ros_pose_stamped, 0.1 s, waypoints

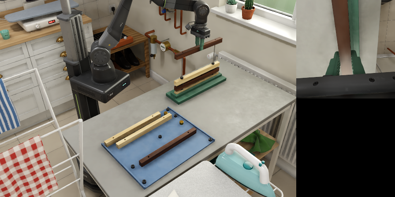R 550 315 287, 3 -4 -100, -95 32 -4, 21. Base. Camera 1261 -1156 1146, -48 64 -60, 82 57 -4
pose: {position: {x: 0.5503, y: 0.3153, z: 0.2873}, orientation: {x: -0.584, y: 0.812, z: -0.025, w: 0.002}}
gripper: {position: 0.0214}
base: {forward: 0.0000, left: 0.0000, turn_left: 0.000}

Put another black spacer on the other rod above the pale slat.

pose: {position: {x: 0.5514, y: 0.3142, z: 0.2195}, orientation: {x: -0.583, y: 0.812, z: -0.025, w: 0.002}}
gripper: {position: 0.0000}
base: {forward: 0.0001, left: -0.0001, turn_left: 0.000}
